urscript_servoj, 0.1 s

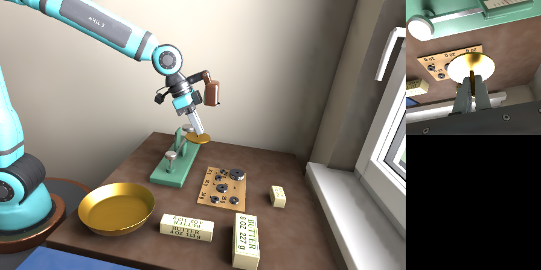R joints -30 -8 121 -9 38 17, 583 281 153, 46 16 -87, -32 95 0, 7. Camera 887 -356 435, -38 84 -39, 89 45 9
servoj([-0.5300, -0.1383, 2.1150, -0.1551, 0.6710, 0.3040])
rq_move(238)

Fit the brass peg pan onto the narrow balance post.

servoj([-0.4703, -0.2353, 2.1904, -0.1439, 0.6927, 0.2865])
rq_move(254)
